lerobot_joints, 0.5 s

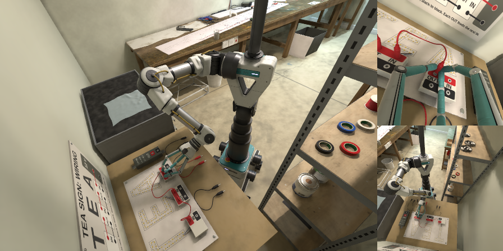R joints 108 23 -134 120 -147 96 52, 595 -219 51, 79 -43 -45, -50 -87 -4, 7, tips 0 -14 199, 4 6 197, -4 6 197. Torso joints 313. Base. Camera 860 178 835, -56 -42 -72, -50 86 -11
{"j1.pos": 108.1, "j2.pos": 23.0, "j3.pos": -133.8, "j4.pos": 120.3, "j5.pos": -146.6, "j6.pos": 95.9, "j7.pos": 51.9, "grip.pos": 4, "thumb_x.pos": 0.0, "thumb_y.pos": -13.9, "thumb_z.pos": 198.6, "index_x.pos": 4.2, "index_y.pos": 6.3, "index_z.pos": 196.6, "middle_x.pos": -4.4, "middle_y.pos": 6.0, "middle_z.pos": 196.7, "t1.pos": 313.2, "forward.pos": 0.0, "left.pos": 0.0, "turn_left.pos": 0.0}

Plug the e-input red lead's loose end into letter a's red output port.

{"j1.pos": 111.0, "j2.pos": 27.3, "j3.pos": -131.9, "j4.pos": 119.8, "j5.pos": -140.5, "j6.pos": 87.6, "j7.pos": 46.2, "grip.pos": 0, "thumb_x.pos": 0.0, "thumb_y.pos": 2.9, "thumb_z.pos": 192.7, "index_x.pos": -7.4, "index_y.pos": -4.5, "index_z.pos": 190.9, "middle_x.pos": 7.7, "middle_y.pos": -4.7, "middle_z.pos": 190.3, "t1.pos": 313.1, "forward.pos": -0.1, "left.pos": -0.1, "turn_left.pos": 0.0}
